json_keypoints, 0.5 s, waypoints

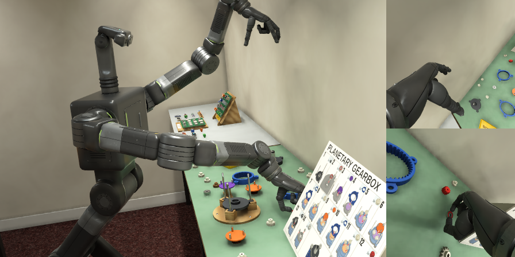R 626 -117 19, 2 -19 -98, 99 10 0, 9, tips 18 30 107, 18 62 108, 6 45 63, -10 43 56, -22 42 51. L 526 301 535, 0 0 -100, -100 0 0, 96, tips 15 12 123, 24 -105 124, 6 -106 125, -10 -40 68, -21 -39 60. Base. Camera 669 -1317 628, -26 93 -24, 96 24 -12
{"right": {"points": [622.8, -93.3, 136.8, 611.3, -118.0, 19.1, 639.8, -115.1, 19.1], "thumb": [17.6, 29.9, 107.2], "index": [17.8, 61.7, 108.3], "middle": [6.4, 45.4, 62.6], "ring": [-10.2, 42.5, 56.0], "little": [-22.1, 42.2, 51.1]}, "left": {"points": [526.6, 301.3, 654.9, 468.3, 301.1, 535.1, 584.3, 301.0, 534.8], "thumb": [15.1, 12.3, 123.0], "index": [23.9, -105.4, 124.4], "middle": [6.1, -106.2, 125.3], "ring": [-9.9, -39.9, 67.6], "little": [-21.2, -38.8, 59.9]}, "base": [0.0, 0.0, 0.000]}

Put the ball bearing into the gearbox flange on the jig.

{"right": {"points": [476.5, -69.5, 272.1, 475.8, -94.9, 154.4, 493.9, -86.4, 154.2], "thumb": [17.5, 34.6, 104.6], "index": [18.8, 55.7, 105.3], "middle": [6.4, 45.4, 62.5], "ring": [-10.3, 42.8, 56.0], "little": [-21.7, 42.2, 51.0]}, "left": {"points": [525.8, 300.8, 655.3, 467.5, 300.7, 535.5, 583.5, 300.6, 535.2], "thumb": [15.0, 12.0, 123.1], "index": [23.5, -105.5, 124.3], "ring": [-9.9, -40.0, 65.7], "little": [-21.0, -38.8, 59.5]}, "base": [-0.1, -0.1, 0.000]}
